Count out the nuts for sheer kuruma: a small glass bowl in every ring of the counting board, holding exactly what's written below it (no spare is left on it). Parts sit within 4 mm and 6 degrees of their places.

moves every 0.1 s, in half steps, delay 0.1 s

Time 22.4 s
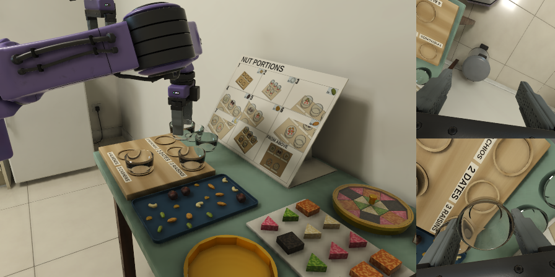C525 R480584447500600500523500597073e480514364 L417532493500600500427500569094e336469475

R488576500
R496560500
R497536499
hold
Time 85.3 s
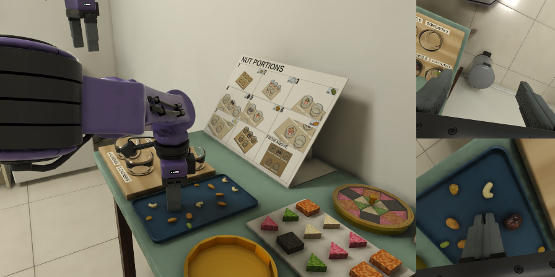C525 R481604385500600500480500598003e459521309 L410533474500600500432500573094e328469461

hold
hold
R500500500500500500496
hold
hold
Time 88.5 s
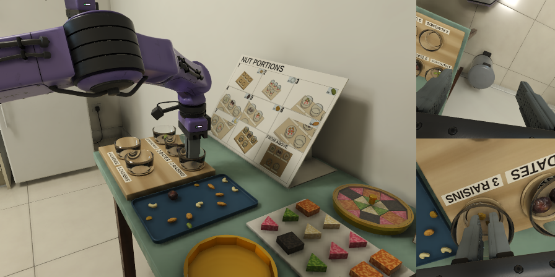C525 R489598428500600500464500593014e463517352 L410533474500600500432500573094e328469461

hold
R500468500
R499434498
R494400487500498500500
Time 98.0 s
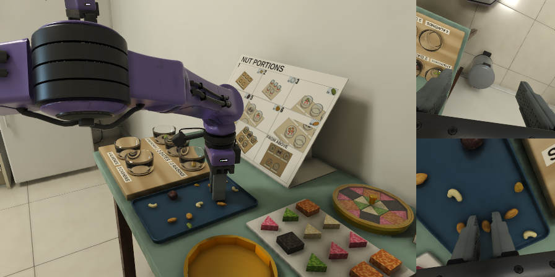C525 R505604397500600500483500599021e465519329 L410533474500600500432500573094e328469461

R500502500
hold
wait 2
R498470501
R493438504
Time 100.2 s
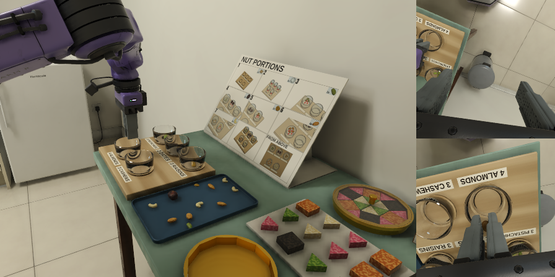C525 R446588441500600500451500587011e458508362 L410532474500600500432500573094e328469461

R498552501
R500532500
R500514500
hold
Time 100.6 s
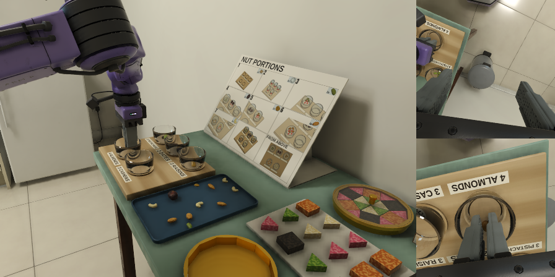C525 R445597441500600500451500587011e458512364 L410533474500600500432500573094e328469461

hold
hold
R500500500500500500506
hold
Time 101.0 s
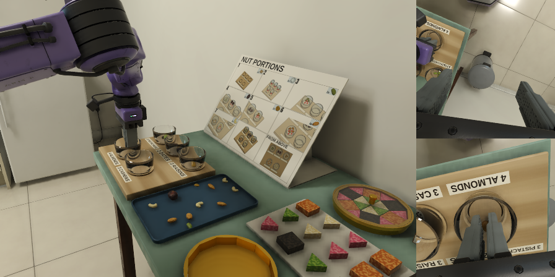C525 R445597441500600500451500587013e458513364 L410533474500600500432500573094e328469461

hold
hold
hold
R500496500
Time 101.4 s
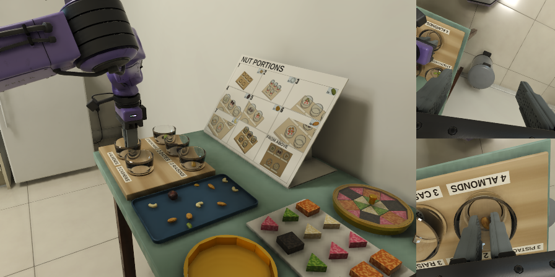C525 R445597441500600500451500587017e458513364 L410533474500600500432500573094e328469461

R500480500
R500462500
R500448500
R502446496
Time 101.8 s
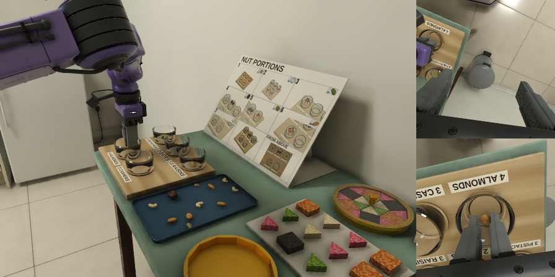C525 R446594441500600500451500587017e458511363 L410533474500600500432500573094e328469461

R518458484500504500500
R540476467500508500500
R574490438500514500500
R602498415500520500512
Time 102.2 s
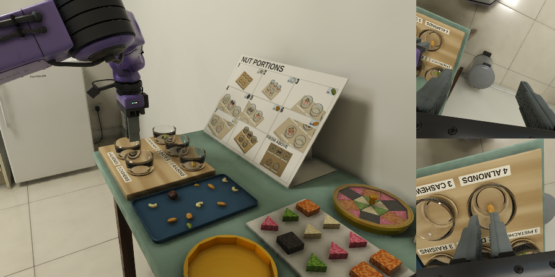C525 R449588439500600500453500588017e458508360 L410533474500600500432500573094e328469461

R625500395500526500500
R635500384500528500500
R641500380498530501500
R642500377497528499500
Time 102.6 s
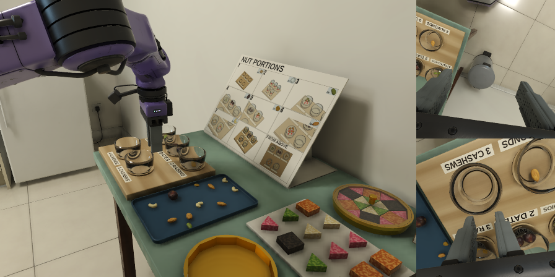C525 R468588423500600501465499594029e462508344 L410533474500600500432500573094e328469461

R644500376497530499500
R645500378499530498500
R641500380499528498500
R633502385499526498500
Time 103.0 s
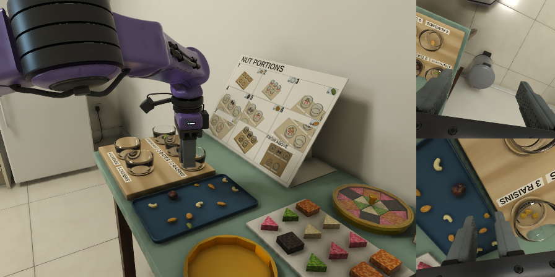C525 R490588404500600501480499598029e462511329 L410533474500600500432500573094e328469461

R610506405497522499500
R583512430497518499500
R551510457
hold
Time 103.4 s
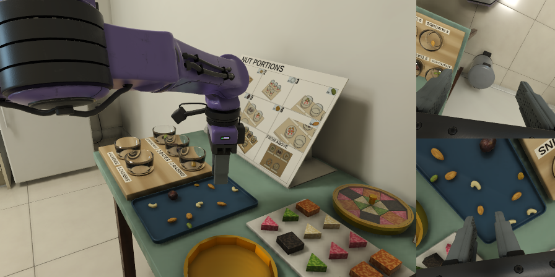C525 R507589389500600500492500600029e462513322 L410532474500600500432500573094e328469461

R509502492
hold
hold
hold
R500526500500514500492
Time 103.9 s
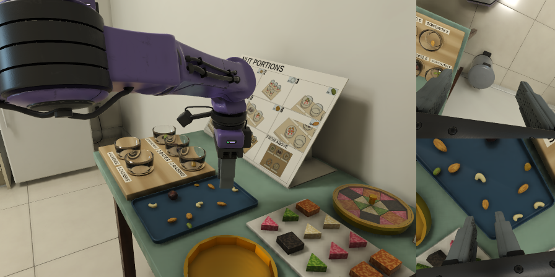C525 R509589388500600500493500600029e462514321 L410532474500600500432500573094e328469461

R500552500500524500500
R500576500500524500500
R502582499
R500564500
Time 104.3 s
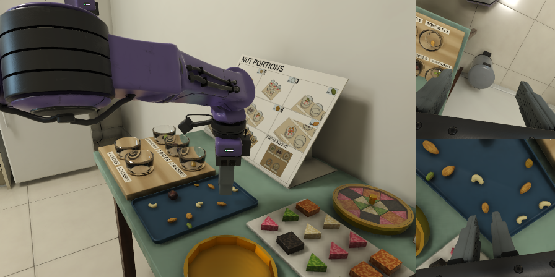C525 R509595388500600499502501600021e463516322 L410532474500600500432500573094e328469461

R500540500
R500518500
hold
R500502500
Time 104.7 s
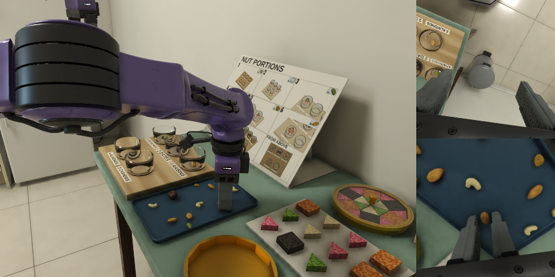C525 R509604388500600499505501600021e464519324 L410533474500600500432500573094e328469461

hold
hold
R500500500500500500488
hold
hold
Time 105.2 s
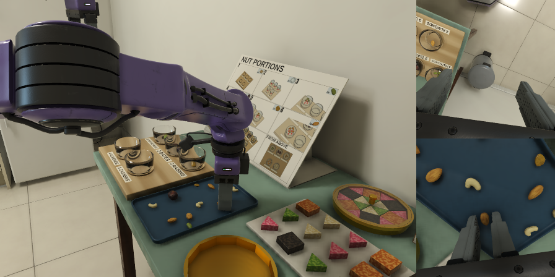C525 R509604388500600500505500600021e464519324 L410533474500600500432500573094e328469461

hold
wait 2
R498470501
R495438503
R476406518502496499500
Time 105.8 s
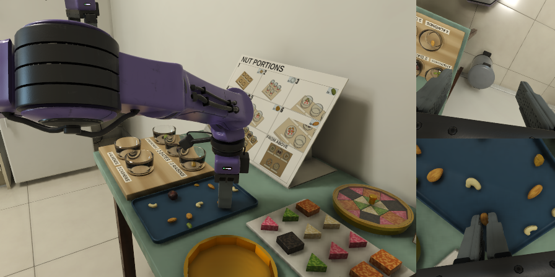C525 R509602388500600500505500600011e464519324 L410533474500600500432500573094e328469461

R452394536500490500500e490464488
R419414562500482500500
R391444582500476500500
R372474597498472501500
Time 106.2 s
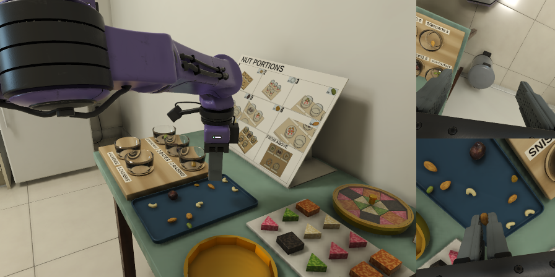C525 R501588394501600500499500600011e462514322 L410532474500600500432500573094e328469461

R363490605498468501500
R357496610499468503500
R354500609501468502500
R352500610501468502500
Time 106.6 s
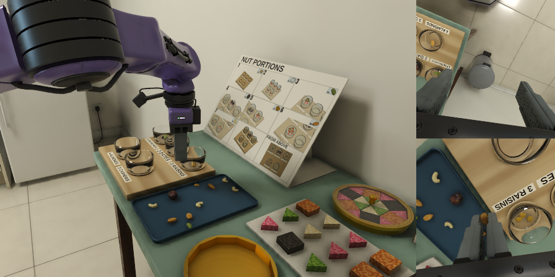C525 R480586410501600500483501599011e462510330 L410533474500600500432500573094e328469461

R352500610501468502500
R355500608501468502500
R361500605501468502500
R378500591501472502500
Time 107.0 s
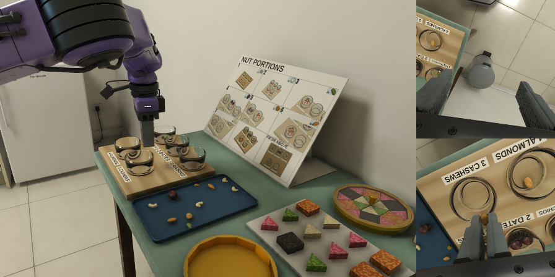C525 R458585427501600500466501594011e461507345 L410533474500600500432500573094e328469461

R401504576501478502500
R434522550503486501500
R464544528
R486562511
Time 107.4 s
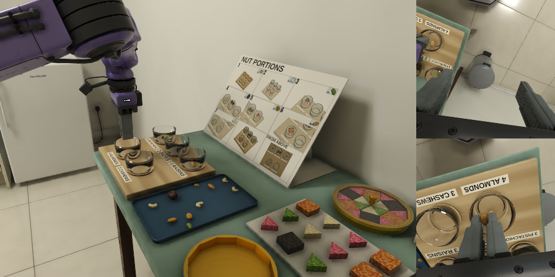C525 R443587439500600500455501590011e458507359 L410533474500600500432500573094e328469461

R495566503
R498552501
R500532500500500500500
hold
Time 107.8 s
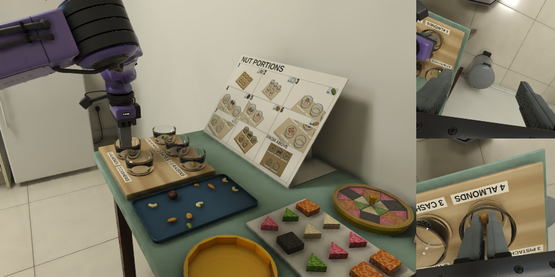C525 R442596439500600500455500589011e459511362 L410533474500600500432500573094e328469461

hold
hold
hold
R500500500500500500506
hold
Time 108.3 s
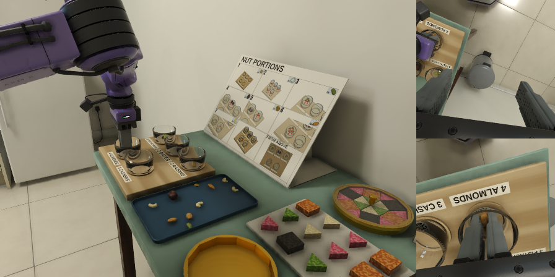C525 R442597439500600500455500589011e459512363 L410533474500600500432500573094e328469461

hold
hold
hold
hold
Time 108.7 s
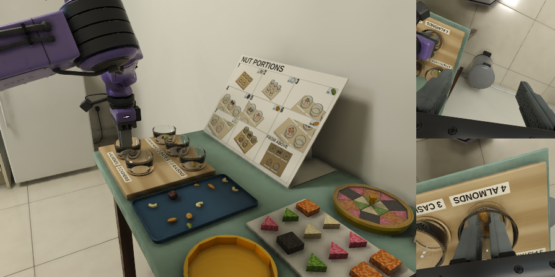C525 R442597439500600500455500589017e459512363 L410533474500600500432500573094e328469461

R500468500
R502434499
R511402495500506500500
R525394484500518500500
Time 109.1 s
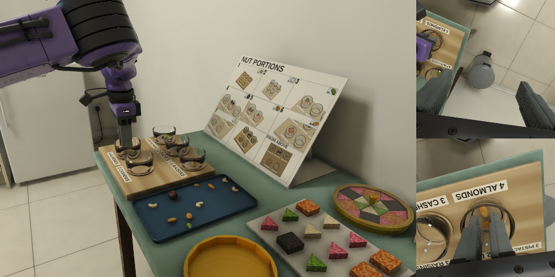C525 R442592439500600500455500589017e458510362 L410533474500600500432500573094e328469461

R563418464500540500500
R601450442500566500511
R635478425498586501500
R654492414500598500500
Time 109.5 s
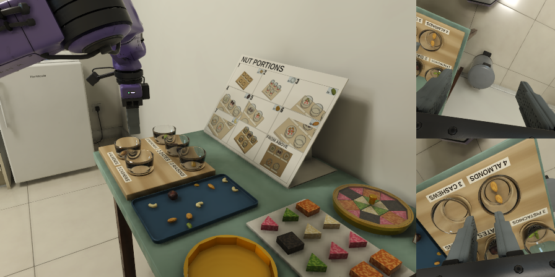C525 R452580434501600501476500597028e459504354 L410533474500600500432500573094e328469461

R663498409500604500500
R665504405500606500500
R665520405500606500500
R660538408500602500500
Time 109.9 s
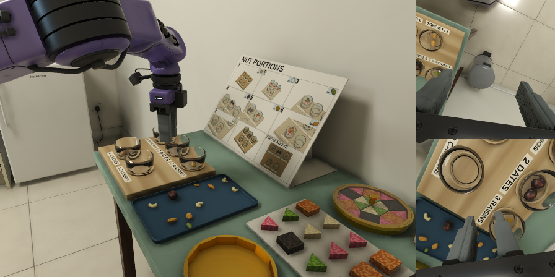C525 R478579420500600501532499595028e462506340 L410532474500600500432500573094e328469461

R637556421497588499500
R607560438499568498500
R566548462499544498500
R535528480
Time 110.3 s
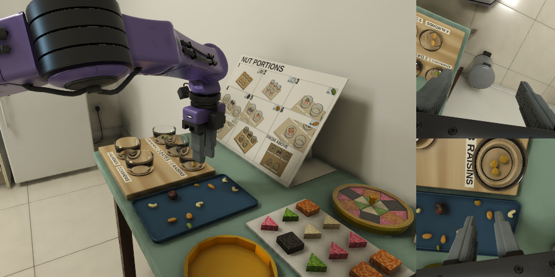C525 R498587408500600500571500571028e463512334 L411533474500600500432500573094e328469461

hold
hold
hold
hold
R502510496500500500493
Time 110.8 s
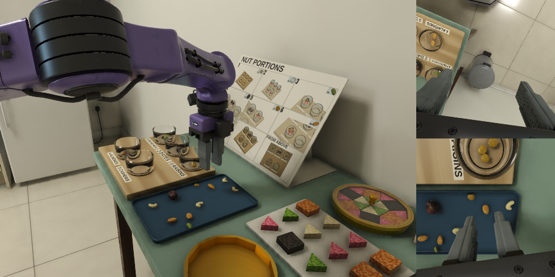C525 R501590406500600500575500566028e464514334 L410532474500600500432500573094e328469461

R506524491
R510544489500502500500
R511560488
R508566490
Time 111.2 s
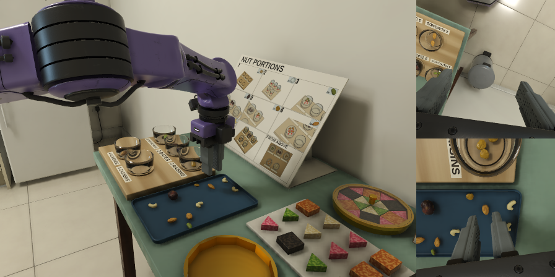C525 R502594405500600500575500566021e464515334 L410532474500600500432500573094e328469461

R504564495
R501546497
R500530500
R500514500
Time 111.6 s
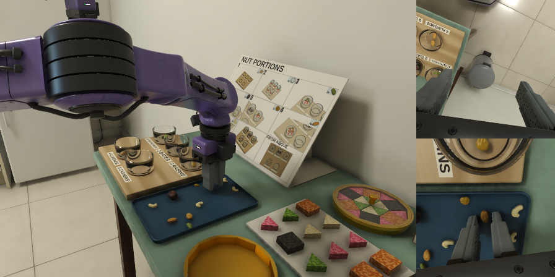C525 R503603404500600500576500565021e465519335 L410533474500600500432500573094e328469461

hold
hold
hold
R500500500500500500488
hold
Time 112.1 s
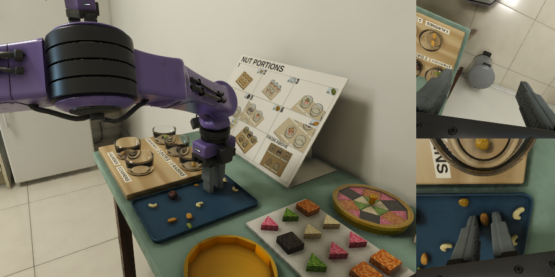C525 R503604404500600500576500565021e465520335 L410533474500600500432500573094e328469461

hold
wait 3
R500468500
R497436502
R477408515
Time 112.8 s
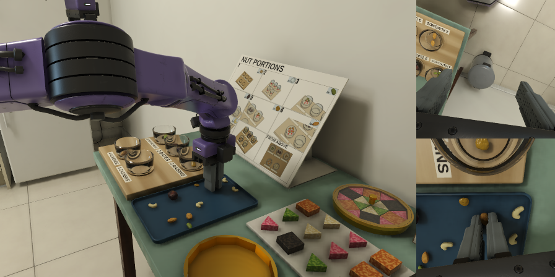C525 R503602404500600500576500565011e465519335 L410533474500600500432500573094e328469461

R449406531
R411428553
R379458574
R357484588
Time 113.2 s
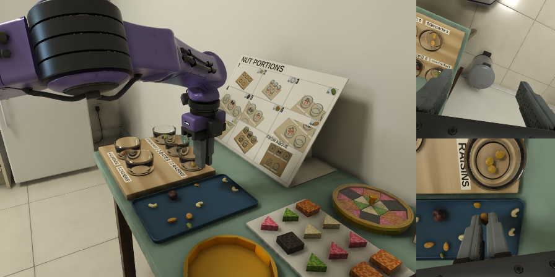C525 R494589409501600500576499565011e464513334 L410532474500600500432500573094e328469461

R345496596e495490563
R340500599e493494574
R338500600
R340498599
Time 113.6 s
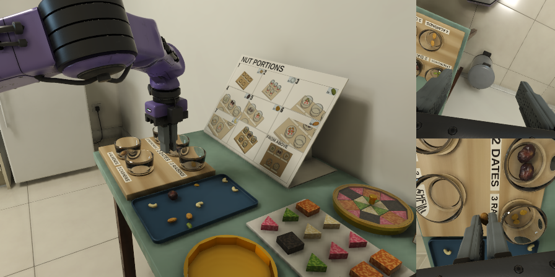C525 R471588424501600499576500565011e463510343 L410533474500600500432500573094e328469461

R347500595
R369500578
R402504559
R440516536
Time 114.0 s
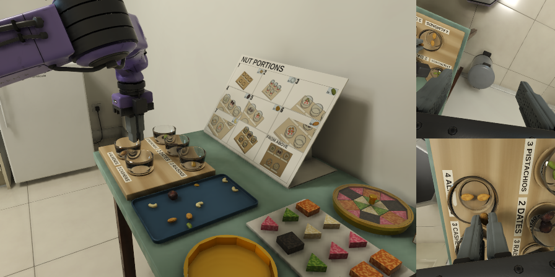C525 R448588439501600499576500565011e460509357 L410533474500600500432500573094e328469461

R470534517
R488548508
R497554502
R498544501
